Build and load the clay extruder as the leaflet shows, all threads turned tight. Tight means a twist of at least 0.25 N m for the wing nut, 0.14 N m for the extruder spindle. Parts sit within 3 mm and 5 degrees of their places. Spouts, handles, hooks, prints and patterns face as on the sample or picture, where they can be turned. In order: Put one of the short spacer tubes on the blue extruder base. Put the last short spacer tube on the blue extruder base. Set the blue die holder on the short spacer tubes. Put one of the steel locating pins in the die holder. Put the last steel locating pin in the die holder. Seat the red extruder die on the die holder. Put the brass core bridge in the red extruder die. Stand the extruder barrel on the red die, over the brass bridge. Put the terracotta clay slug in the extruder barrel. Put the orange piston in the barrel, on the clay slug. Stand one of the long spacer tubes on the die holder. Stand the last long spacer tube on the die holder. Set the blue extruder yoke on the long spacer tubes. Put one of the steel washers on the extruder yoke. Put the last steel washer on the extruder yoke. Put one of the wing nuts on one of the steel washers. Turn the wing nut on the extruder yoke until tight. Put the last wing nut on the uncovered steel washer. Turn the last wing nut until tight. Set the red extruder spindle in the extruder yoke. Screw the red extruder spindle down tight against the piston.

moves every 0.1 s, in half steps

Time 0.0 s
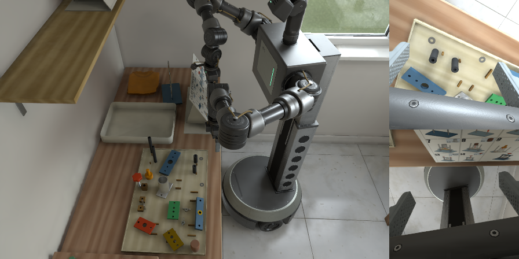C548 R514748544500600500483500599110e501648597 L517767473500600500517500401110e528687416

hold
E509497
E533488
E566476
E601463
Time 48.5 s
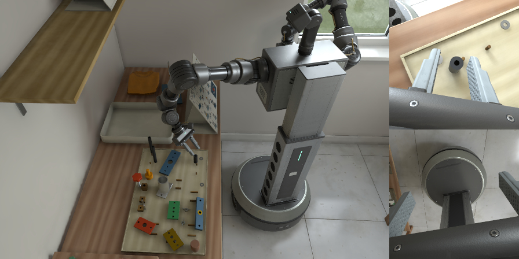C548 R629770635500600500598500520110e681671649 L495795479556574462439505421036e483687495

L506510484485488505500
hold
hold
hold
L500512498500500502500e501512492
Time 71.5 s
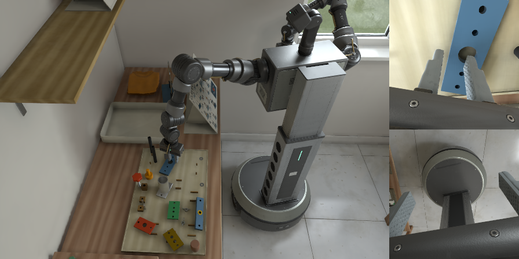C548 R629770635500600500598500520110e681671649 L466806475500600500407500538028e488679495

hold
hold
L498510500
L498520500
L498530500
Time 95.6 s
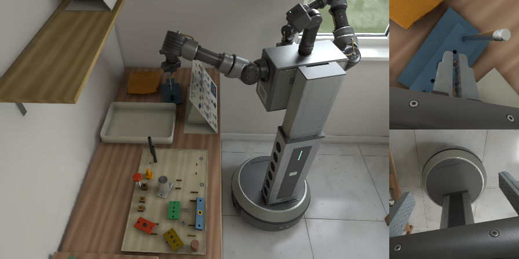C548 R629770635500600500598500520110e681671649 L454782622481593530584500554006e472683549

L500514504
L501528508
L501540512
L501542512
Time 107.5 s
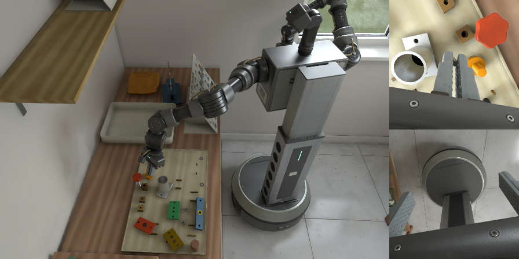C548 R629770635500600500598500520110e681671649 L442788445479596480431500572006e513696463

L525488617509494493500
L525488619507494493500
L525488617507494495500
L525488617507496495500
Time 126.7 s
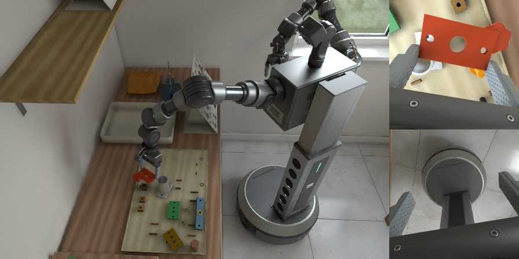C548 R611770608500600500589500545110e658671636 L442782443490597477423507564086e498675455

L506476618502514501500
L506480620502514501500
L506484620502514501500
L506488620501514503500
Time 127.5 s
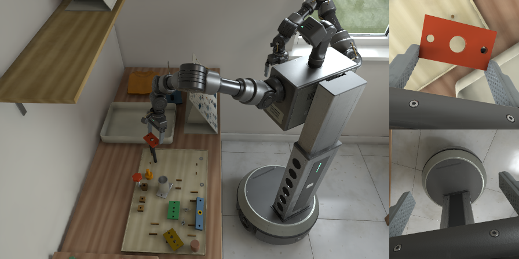C548 R611770608500600500589500545110e658671636 L444777491483597481437504578086e492672471

L506516620501514503500e470512574
L506532614502514501500e471518577
L506542603504512501500e472524573
L504546568504510501500
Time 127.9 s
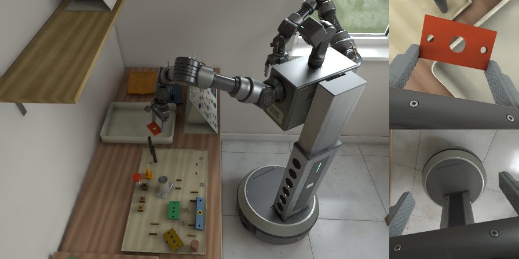C548 R611770608500600500589500545110e658671636 L446783514481597483444503583086e486676486

L502542535
L501526509502504501500
L499508502
hold
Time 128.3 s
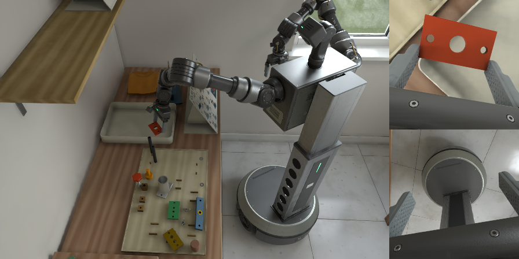C548 R611770608500600500589500545110e658671636 L446788518480597485447502585086e484679490

L500498500
hold
B502500495
B506500482
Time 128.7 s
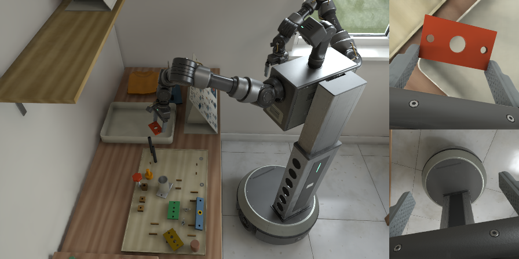C548 R612770608500600500589500545110e659671636 L446788519480597486448502585086e483679491

L501500503 B513500464
L501498509 B518499451
R503504509 L503498511 B521499446
R503502505 B521499448
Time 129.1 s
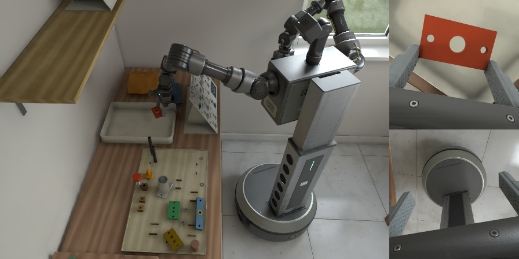C548 R624770617500600500595500531110e674671637 L446788555478597489461502592086e479679520

B518500457
B512500470
B505500485
R498498496 L499500492
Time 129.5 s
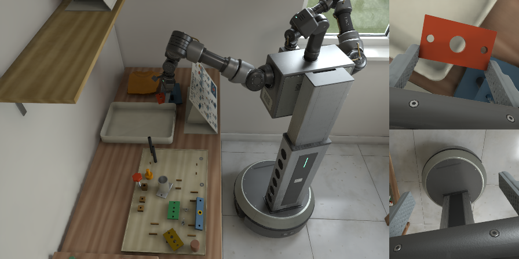C548 R631770624500600500598500522110e683671639 L449788578477597490470502595086e478679540

hold
hold
hold
L502498504
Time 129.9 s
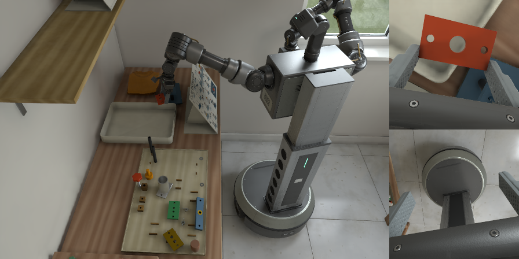C548 R631770623500600500598500522110e683671638 L448788576477597491470502595086e478679539

hold
hold
hold
hold
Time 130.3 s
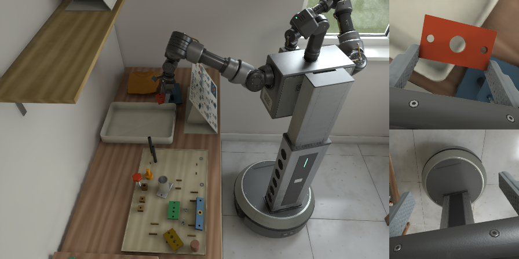C548 R631770623500600500598500522110e684671638 L448788577477597491470502595086e478679540

hold
L500482500
L502462500
L507432505
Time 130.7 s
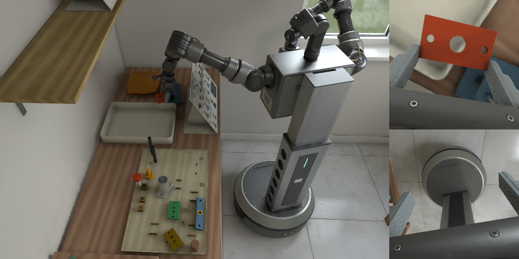C548 R631770623500600500598500522110e684671638 L448785577477597491470502595086e479677539

L517410514500500498500
L533404532501502494500
L549412548501502492500
L562422559503504490500
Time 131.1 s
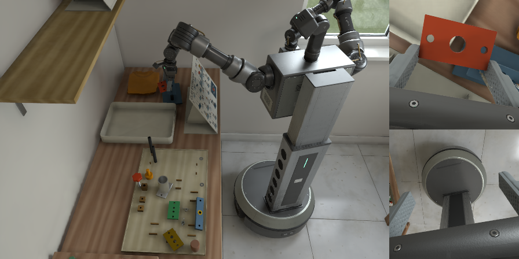C548 R631770623500600500598500522110e684671638 L453769581479597492471502596086e485666538

L567428564503504490500
L569428566503504488500
L570426572507504489500e526472521
L570424573507504491500e515486514
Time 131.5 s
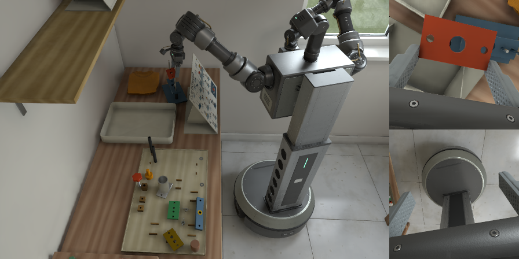C548 R631770623500600500598500522110e683671638 L467753595486599494473502596086e492658544

L569428566505504489500e516490522
L565434566503504488500e528480535
L561442569503504490500e533478544
L542476573502508496500e520498557
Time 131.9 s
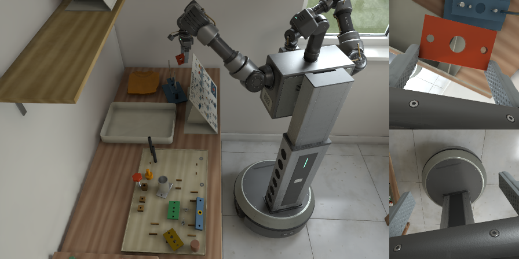C548 R631770623500600500598500522110e684671638 L481740609493600497476501597086e497655550

L514516568502510502500e501522559
L475560545501508508500
L448586518501506512500e468552531
L434598498500504514500e456562519
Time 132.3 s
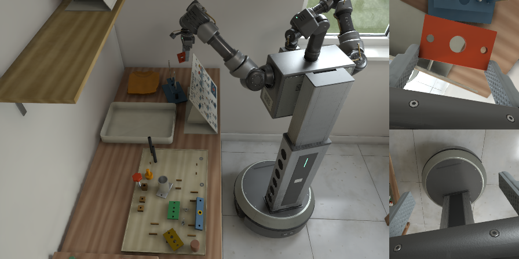C548 R631770623500600500598500522110e684671638 L479748619489599498482500598086e495661560

L432598492498504516500e460562518
L432598492498504516500
L438598495498506516500
L448598496498504514500
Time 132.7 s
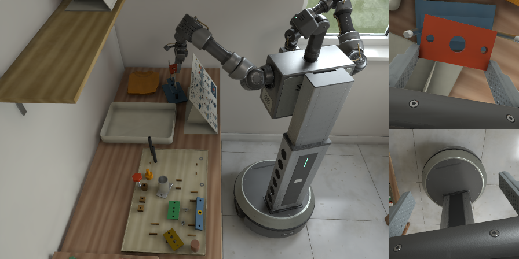C548 R631770623500600500598500522110e684671638 L466768618479598497485500599086e489673565

L460598495501502510500
L476582495501502506500
L485560492
L493534491
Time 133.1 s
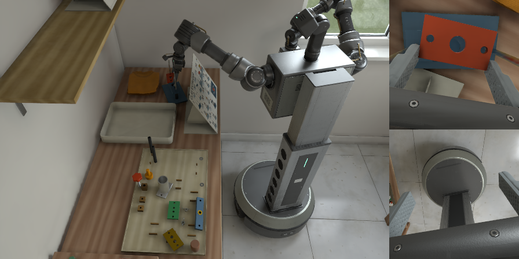C548 R631770623500600500598500522110e684671638 L461784618474597497486500599086e486682569

hold
hold
hold
hold
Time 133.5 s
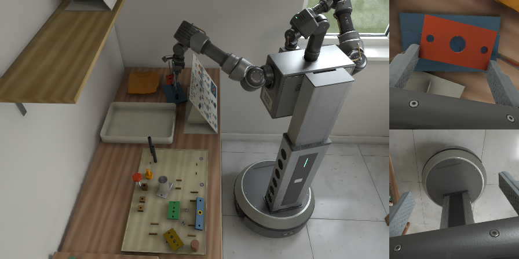C548 R631770623500600500598500522110e684671638 L460785618474597497487500599086e486683569

L512500503
L521500510502498500500
L528500519
L528498521502498500500
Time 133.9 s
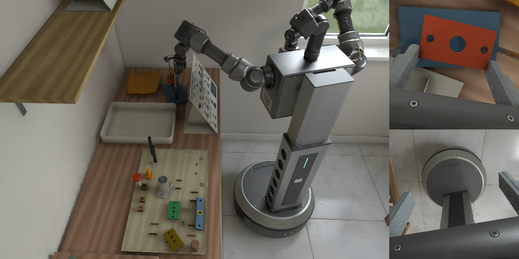C548 R631770623500600500598500522110e683671638 L463786620474597497486499599086e487683571

L520498516
hold
hold
hold
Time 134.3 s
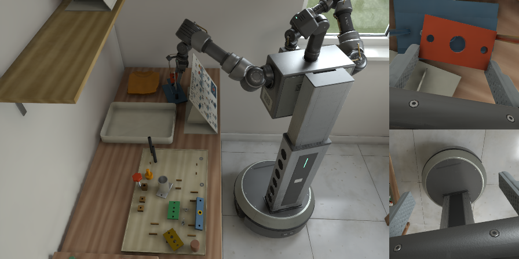C548 R631770623500600500598500522110e684671638 L466785622474597498485498599086e488682573

L495500493500490500500
L493498491500480500500
L491500487500474500500
L491500489500476498500
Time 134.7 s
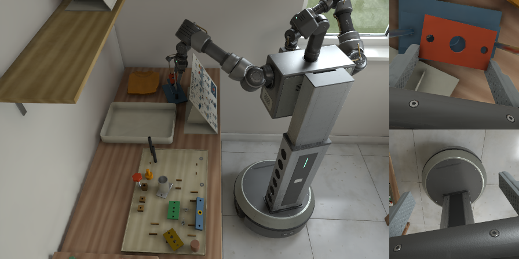C548 R631770623500600500598500522110e684671638 L465785620475597495474498597086e488683573

L493500491500484500500
hold
hold
hold
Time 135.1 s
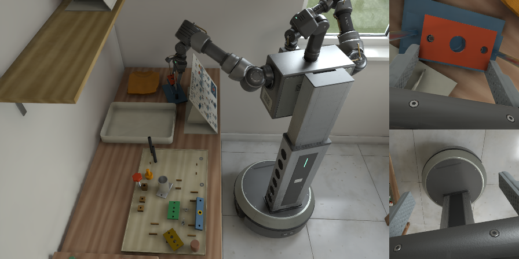C548 R631770623500600500598500522110e684671638 L464785619475597493468498595086e488683573

L502506500
L502514500498500500500
L502518498
L500516500
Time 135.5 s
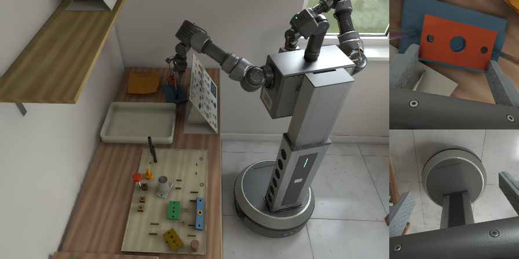C548 R631770623500600500598500522110e684671638 L464788619475597492468499595086e488685574

L500514500
L500510500
L500506500
hold
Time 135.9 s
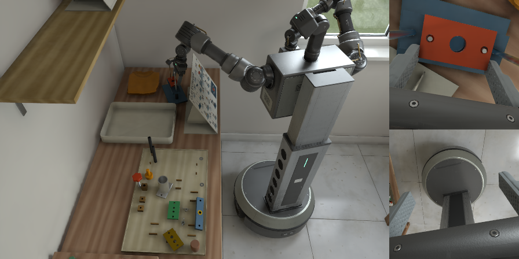C548 R631770623500600500598500522110e684671638 L464790619475597492468499595086e487686575

hold
hold
L502510500
L502522500
L500528500
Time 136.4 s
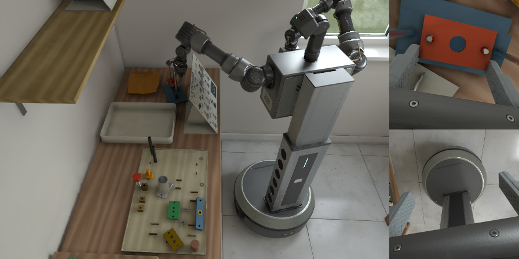C548 R631770623500600500598500522110e684671638 L464792619475597492468499595086e487687576

L500526500
L500520498
L500514500
L500508500
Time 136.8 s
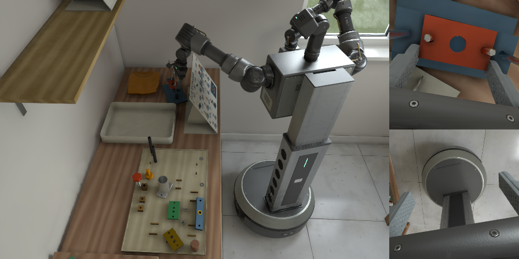C548 R631770623500600500598500522110e684671638 L464796619475596492467500595086e487690577

L500508500502502498500
hold
L500506500
hold
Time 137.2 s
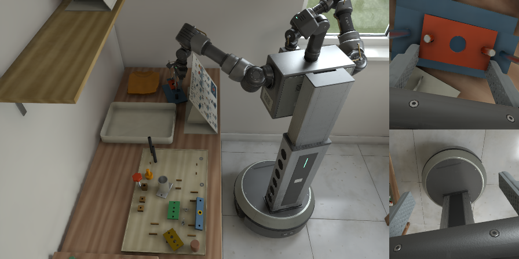C548 R631770623500600500598500522110e684671638 L464796619475597492468499595086e487690577

L500506500502500498510
L500506500500500498506
hold
hold
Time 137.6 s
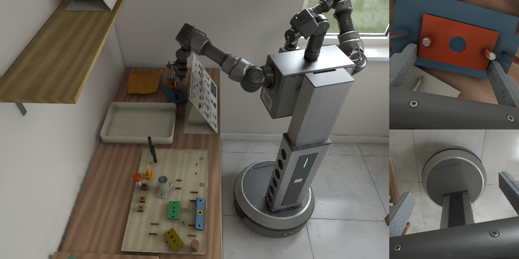C548 R631770623500600500598500522110e684671638 L464797619476597492468500595092e487690577

L498500498502500500500
hold
hold
L500502500
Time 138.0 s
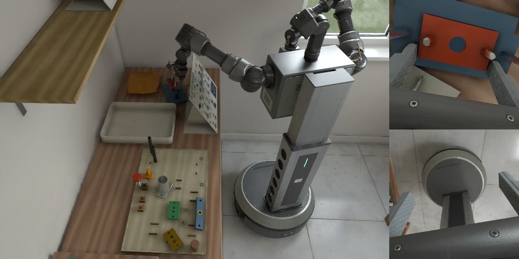C548 R631770623500600500598500522110e684671638 L464797619476597492468499595092e487690577

hold
hold
hold
L498498500
